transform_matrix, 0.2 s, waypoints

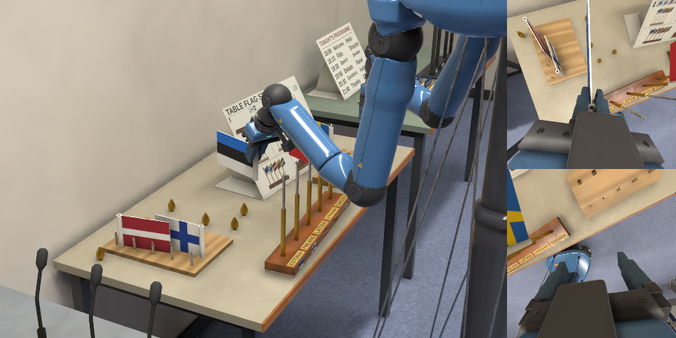R 519 -373 1033, 0 0 -100, 0 -100 0, 94. L 521 186 1079, 48 -13 -87, -24 -97 1, 14. Base. Camera -774 1552 1865, 63 -66 -40, -73 -69 -1
right matrix: 1.000 0.000 0.002 0.519 0.000 -1.000 -0.001 -0.373 0.002 0.001 -1.000 1.033; gripper: 0.094
left matrix: 0.840 -0.244 0.484 0.521 -0.209 -0.970 -0.127 0.186 0.500 0.006 -0.866 1.079; gripper: 0.014
base: 0.000 0.000 0.000

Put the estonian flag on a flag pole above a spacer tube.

right matrix: 1.000 0.000 0.002 0.518 0.000 -1.000 -0.001 -0.373 0.002 0.001 -1.000 1.033
left matrix: 0.803 -0.377 0.461 0.483 -0.324 -0.926 -0.193 0.173 0.500 0.006 -0.866 1.108; gripper: 0.000
